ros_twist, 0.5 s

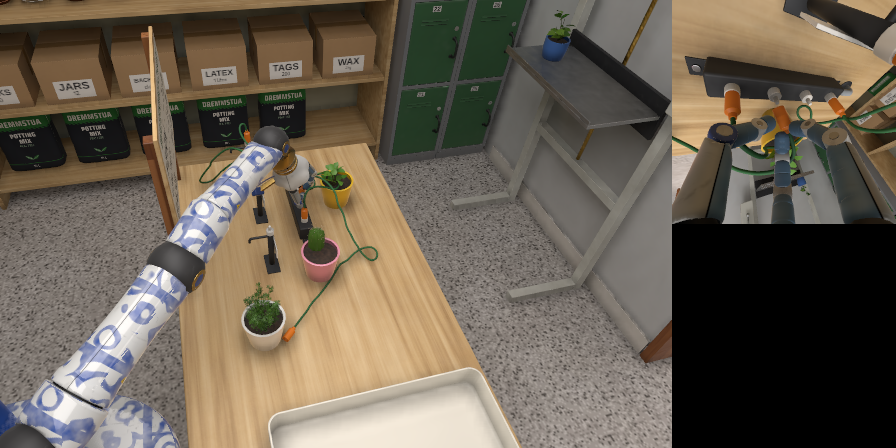R 576 588 105, 34 38 -86, 17 88 45, 12, tips 0 -19 146, 9 10 146, -9 2 145. Base. Camera 362 -349 953, 22 67 -71, 96 -27 5

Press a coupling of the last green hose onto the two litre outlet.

twist: {linear: {x: -0.002, y: 0.004, z: -0.021}, angular: {x: -0.04, y: -0.03, z: 0.02}}
gripper: {position: 0.000}
thumb: {thumb_x: 0.000, thumb_y: 0.000, thumb_z: 0.000}
index: {index_x: 0.000, index_y: 0.000, index_z: 0.000}
middle: {middle_x: 0.000, middle_y: 0.000, middle_z: 0.000}
cmd_vel: {linear: {x: 0.000, y: 0.000}, angular: {z: 0.000}}
